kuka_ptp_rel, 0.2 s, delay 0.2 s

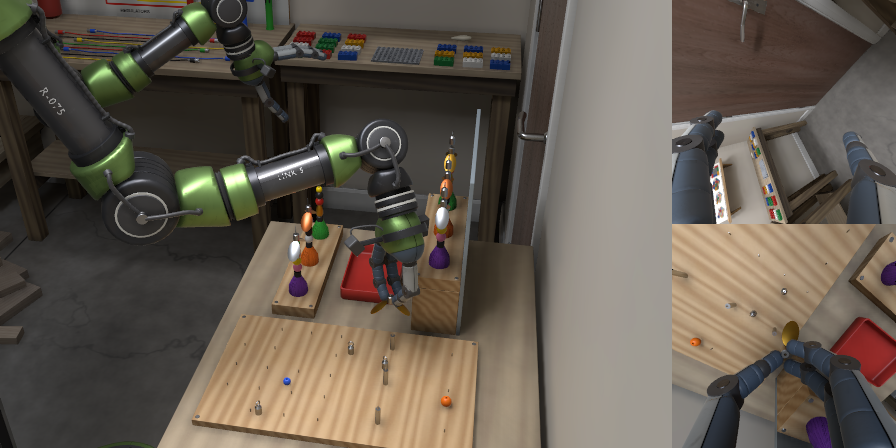R joints 8 18 83 -35 -92 -106, 577 -342 102, -1 7 -100, -7 100 7, 1, tips 0 -9 146, 12 11 147, -12 6 146. L joints 0 9 109 0 -102 0, 642 221 226, 83 0 -56, -56 0 -83, 126, tips 0 75 145, 12 -74 147, -12 -74 147. Torso joints 778. Base. Camera 126 -1176 826, 33 78 -53, 92 -40 -1

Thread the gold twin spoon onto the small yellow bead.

R: PTP_REL {A1 -2.82, A2 -0.79, A3 3.88, A4 1.48, A5 0.34, A6 -5.68}
R: GRIP(0.0)
